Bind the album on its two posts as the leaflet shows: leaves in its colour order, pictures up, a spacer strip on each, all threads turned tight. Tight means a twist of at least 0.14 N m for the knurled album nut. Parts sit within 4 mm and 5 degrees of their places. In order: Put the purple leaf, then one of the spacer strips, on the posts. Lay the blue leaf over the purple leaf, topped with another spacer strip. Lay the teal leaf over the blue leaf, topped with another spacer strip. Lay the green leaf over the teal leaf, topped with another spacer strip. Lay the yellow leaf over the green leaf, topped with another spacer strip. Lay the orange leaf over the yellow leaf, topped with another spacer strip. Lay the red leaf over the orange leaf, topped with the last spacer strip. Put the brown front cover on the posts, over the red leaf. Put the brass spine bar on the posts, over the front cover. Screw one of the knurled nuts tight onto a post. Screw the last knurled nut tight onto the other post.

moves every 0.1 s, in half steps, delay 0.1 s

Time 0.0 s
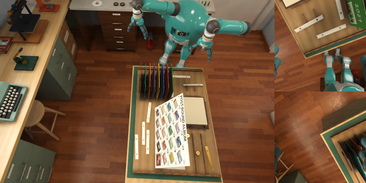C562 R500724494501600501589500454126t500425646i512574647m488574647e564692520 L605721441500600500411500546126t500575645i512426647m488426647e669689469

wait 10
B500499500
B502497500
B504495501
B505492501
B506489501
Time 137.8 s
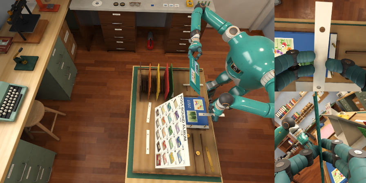C562 R600730438487504401428568512000t500492645i512507646m488508645e629728568 L624762349507600500496500400014t500516630i512485631m488485631e693709335

R492556517490490458500
R500566511490490452500e500562508
R515574498491492451500e497558500
R533580479494496451500e493568493
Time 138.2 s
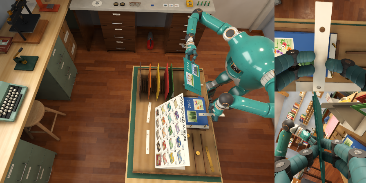C562 R600744440495500400455589503000t500492645i512507646m488508645e628742569 L624762349507600500496500400014t500516630i512485631m488485631e693709335

R545586466495498452500
R554584457497500453500
R552580450498500458500
R543566439499500466500
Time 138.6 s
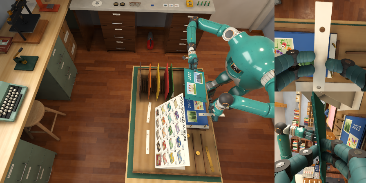C562 R610761431495500400488599500000t500492645i512507646m488508645e626759564 L624762349507600500496500400014t500516630i512485631m488485631e693709335

R530550424499500477500
R515530407500500489500
R505516398500500494500
R498508394
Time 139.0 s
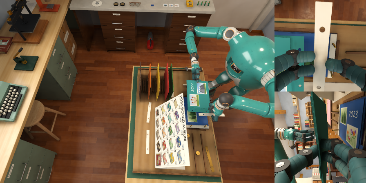C562 R614769412495499400500600499000t500492645i512506646m488508645e619771546 L624762349507600500496500400014t500516630i512485631m488485631e693709335

R496506401
R496504422
R498504449e491510448
R499502477i500480489e496506475
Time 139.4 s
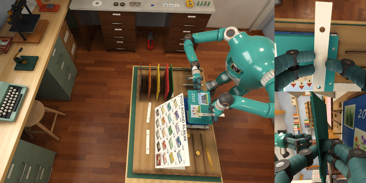C562 R614770395496500400500600500000t500491645i512506646m488508645e614774529 L624762349507600500496500400014t500516630i512485631m488485631e693709335

Re500504494
R499498501
hold
R496504502500498497500
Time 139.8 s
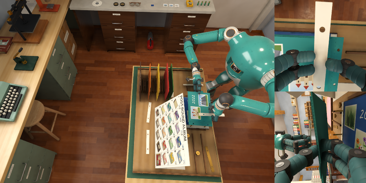C562 R613770395495500400500600500000t500491645i512506646m488508645e614774528 L624762349507600500496500400014t500516630i512485631m488485631e693709335

R490514505498496493500
R486520506500496492500
R490514505500498494500
hold
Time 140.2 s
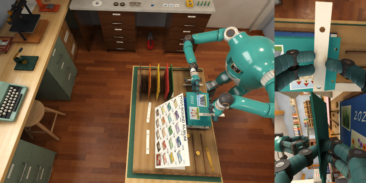C562 R611773395498500400505600500000t500491645i512506646m488508645e614774529 L624762349507600500496500400014t500516630i512485631m488485631e693709335

hold
hold
R504504498
R506510497
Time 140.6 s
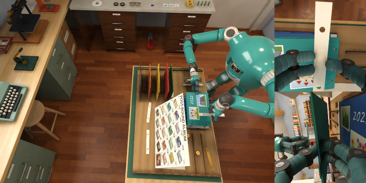C562 R612773395498500400505600500000t500491645i512506646m488508645e614774529 L624762349507600500496500400014t500516630i512485631m488485631e693709335

R506514497
R501514499i500481490
R500516500500500500500
R500518500501500499500
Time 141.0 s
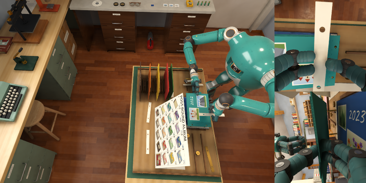C562 R612777395498500400505600500000t500491645i512506646m488508645e615777529 L624762349507600500496500400014t500516630i512485631m488485631e693709335

R501522499504500498500
R500522497506500500500
R499514499
hold
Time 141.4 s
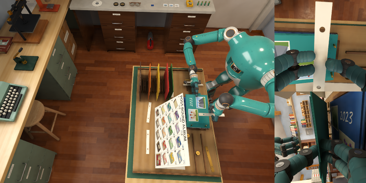C562 R612781394498503400505600503000t500491645i512506646m488508645e615777528 L624762349507600500496500400014t500516630i512485631m488485631e693709335

hold
hold
R500500500511500500500t500512494i500490496m500491497
R500500500521500498500t500499500i500499500m500499500
R499498501525500499500t500499500i500501500m500501500
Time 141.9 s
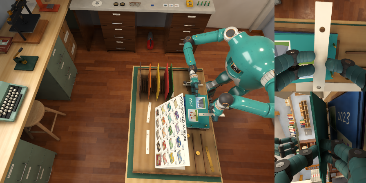C562 R612781394498509400506599509000t500491645i512506646m488508645e612769527 L624762349507600500496500400014t500516630i512485631m488485631e693709335

R500500503525500499500t500498500i500503500m500503500
R497504503528500499500t500497500i500504500m500504500e477404481
R499510504532500497500t500493500i500509500m500508500
R499514504534500499500t500493500i500509500m500509500
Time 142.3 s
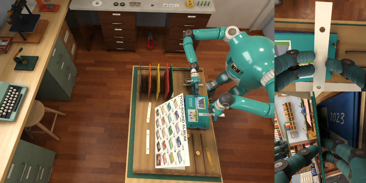C562 R612783395498528404507596528007t500487645i512510646m488512646e607749524 L624762349507600500496500400014t500516630i512485631m488485631e693709335

R500516503537500499500m500509500
R500516503537500499500i500503500m500507500
R499512504537500499500
R498506511531500499500m500499500
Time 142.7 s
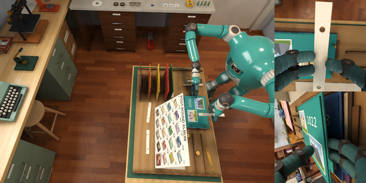C562 R613787396499552415508585552022t500481645i512518646m488522646e607723512 L624762349507600500496500400014t500516630i512485631m488485631e693709335

R499496518523500499500m500496500
R501494525517500499500
R501490525513500501500m500496500
R502486527
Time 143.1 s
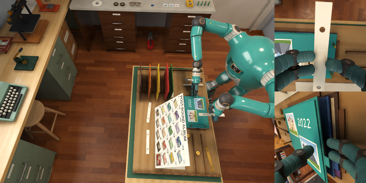C562 R612787400499565424508576565021t500481645i512518646m488519646e613705506 L624762349507600500496500400014t500516630i512485631m488485631e693709335

R502484530500500500500
R503478538490500499500
R503468544479500499500
R503466544473500500500
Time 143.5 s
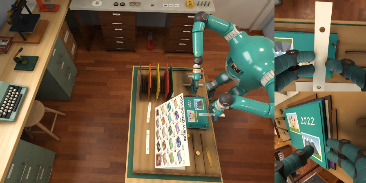C562 R613783407499562422508578562020t500481645i512518646m488518646e612708520 L624762349507600500496500400014t500516630i512485631m488485631e693709335

R501470540475500501500m500501500
R499482524485500502500
hold
hold
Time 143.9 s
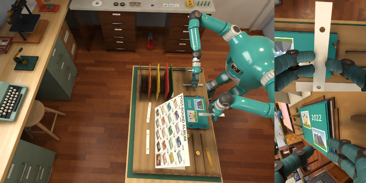C562 R613777414498550414508586550020t500481645i512518646m488518646e611717533 L624762349507600500496500400014t500516630i512485631m488485631e693709335

R501500499
hold
L496506499
L490516496
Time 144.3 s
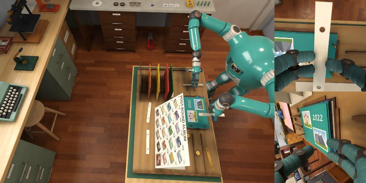C562 R613777414498550414508586550020t500481645i512518646m488518646e611717533 L623763349507600500496500400014t500516630i512485631m488485631e692709335

L484526493500500503500
L480534492
L474542490500498506500
L470550486500498506500
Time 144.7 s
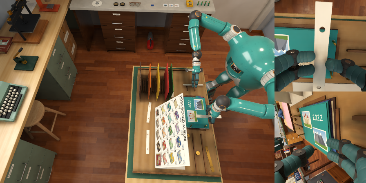C562 R613777414498550414508586550020t500481645i512518646m488518646e611717533 L619770347505600500496500400014t500516630i512485631m488485631e690712335

L467552486500500506500
L468550487500500506500
L473542488
L478536491499498504500
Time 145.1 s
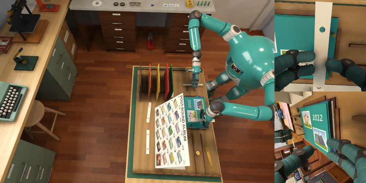C562 R613777414498550414508586550020t500481645i512518646m488518646e611717533 L613780344502600500496500400014t500516630i512485631m488485631e685717336

L484526493
L490518496
L494508497
hold
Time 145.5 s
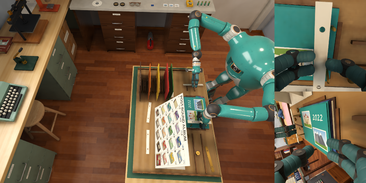C562 R613777414498550414508586550020t500481645i512518646m488518646e611717533 L610785343500600500497500400014t500516630i512485631m488485631e684719336

hold
L500502492
L499502483
L499504480
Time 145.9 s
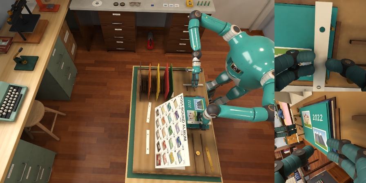C562 R613777414498550414508586550020t500481645i512518646m488518646e611717533 L610785341500600500497500400014t500516630i512485631m488485631e684720336

L499504480
L500508489
L498510496
L499510499
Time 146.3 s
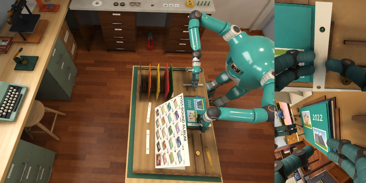C562 R613777414498550414508586550020t500481645i512518646m488518646e611717533 L610787339500600500497500400014t500516630i512485631m488485631e684721336

L500510500
hold
hold
hold
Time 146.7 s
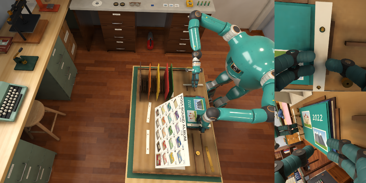C562 R613777414498550414508586550020t500481645i512518646m488518646e611717533 L610788339500600500497500400014t500516630i512485631m488485631e684721336

L500506500
L500514500
L500522500
L500526500
L500526500
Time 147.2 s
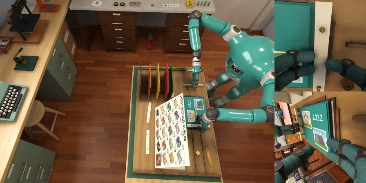C562 R613777414498550414508586550020t500481645i512518646m488518646e611717533 L610791339500600500497500400014t500516630i512485631m488485631e683723336

L500524500t500497498i500502499
L500514500501500501500t500499500i500501500m500501500
Lt500501500i500499500m500499500
Lt500502500i500498500m500498500
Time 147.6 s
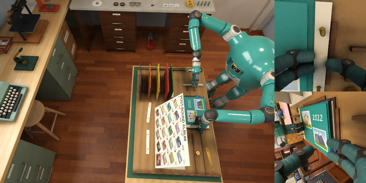C562 R613777414498550414508586550020t500481645i512518646m488518646e611717533 L610795339500600500497500400014t500516630i512485631m488485631e683724335

Lt500503500i500497500m500497500
Li500497500
hold
Li500498500
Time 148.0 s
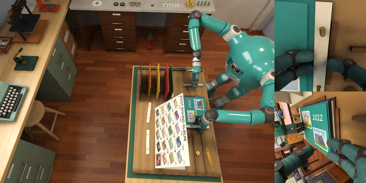C562 R613777414498550414508586550020t500481645i512518646m488518646e611717533 L610795339500600500497500400020t500519630i512482630m488483631e683724335

Lm500499500
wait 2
R492500512496496516500t500504500i500496500m500497500 L502480507t500503500i500496501m500497500
R484498523493490531500t500505500m500496500 L503464517e503478503
R476494535490488546500i500496500 L506464541i500498500e502476504
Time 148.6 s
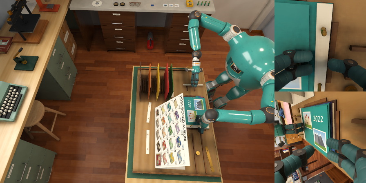C562 R611777416495548412496588548015t500484645i512516646m488517646e612720537 L610791340500600500497500400024t500521630i512479631m488480631e684722335

R472494539488486554500t500503500i500496500m500496500 L508480565e499476507
R470496544487484559500t500503499i500498500m500498500 L512492587e495482509
R468494544487484561500t500510496i500493498m500493498 L515494604500498500500
R468496544487484561500t500502500i500498500m500499500 L518496613
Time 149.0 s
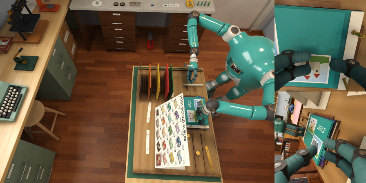C562 R605775425487535407455581537007t500489644i512512646m488513646e616731550 L612788358499600500498500400026t500522630i512479631m488479631e683718337

R469494542488484560500t500506498i500494498m500495498 L517494614501498499500
R470494541488484557500t500495502i500502501m500501501 L514496608
R472494539486486553500 L514496600501498499500
R469496539489486550500 L515498596
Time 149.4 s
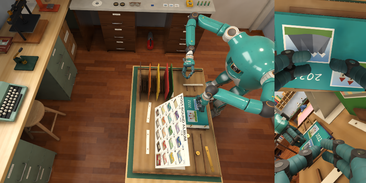C562 R598773433486520403421557523004t500489645i512510646m488511646e622745562 L616787381500600500499500400026t500522630i512479631m488479631e678716342

R468496541490486548500 L513496594
R464494548488486549500 L515496596e463486540
R453490560486486550500 L516496603500498500500e459480550
R442486574486488547500e547596514 L515496610
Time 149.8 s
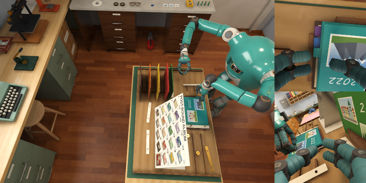C562 R590771444491508401404525511007t500487645i512511646m488511646e631762568 L619786402500600500500500400026t500522630i512479631m488479631e670713350

R438484582490490534500e540590501 L515498613501498499500
R437484583494494524500e528572490 L515498607
R436482580495496517500e515556481 L513502592500498500500
R442482574496496513500e505546474 L511508570
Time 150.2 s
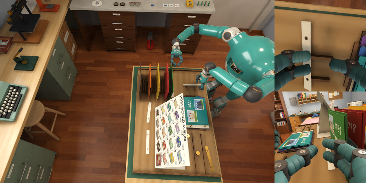C562 R576768462494501400400505506007t500487645i512512646m488511646e637778567 L622786425500600500501500400026t500522630i512479631m488479631e661710364

R454488558497498509500e498532476 L506526541
R469490539497498506500 L502536515501500499500
R484494518 L501526501
R495496506
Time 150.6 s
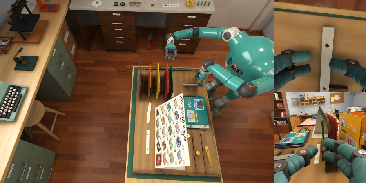C562 R569766472496500400400500504007t500487645i512512646m488511646e636782564 L623792430500600500502500400026t500522630i512479631m488479631e658713368

R500498500
hold
L494500497t500501500i500499500m500499500
L479500494
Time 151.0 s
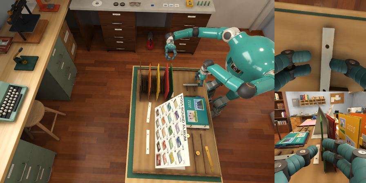C562 R569766472496500400400500504007t500487645i512512646m488511646e636782564 L623792430500600500502500400026t500522630i512479631m488479631e658713368

L461498489500498500500
L451498488m500499500
L453500486
L463506490500498503500
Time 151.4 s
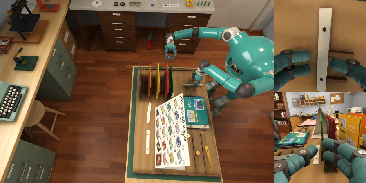C562 R569766472496500400400500504007t500487645i512512646m488511646e636782564 L613792428501600500503500400028t500523630i512478631m488478631e656716369

L476512494
L487518496
L496520499500500500500
L500520503
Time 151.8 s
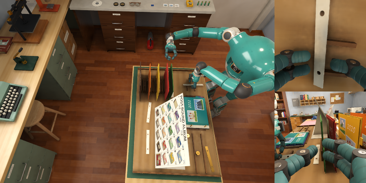C562 R569766472496500400400500504007t500487645i512512646m488511646e636782564 L610795427500600500503500400028t500523630i512478631m488478631e655718370

L502518504
L500510508
L501504514
L499500516
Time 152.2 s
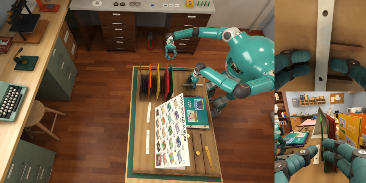C562 R569766472496500400400500504007t500487645i512512646m488511646e636782564 L610797429500600500503500400028t500523630i512478631m488478631e654719371

L499498513
L500492506
L501486499
L501478496
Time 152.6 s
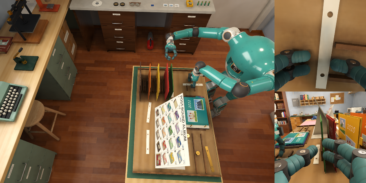C562 R569766472496500400400500504007t500487645i512512646m488511646e636782564 L610796430500600500503500400028t500523630i512478631m488478631e654719372

L506472497500502500500t500499500i500501500m500501500
L524476498500508500500t500497499i500502499m500502499
L539486496500514500500t500499500i500501500m500501500
L545492496500516500500m500501500
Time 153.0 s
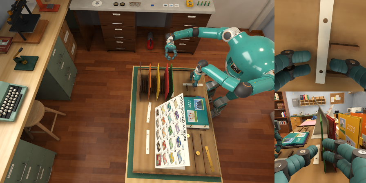C562 R569766472496500400400500504007t500487645i512512646m488511646e636782564 L615791429499600500498500400025t500521629i512479630m488479630e656715369

L541494497500514500500
L525498499
L508500500
hold
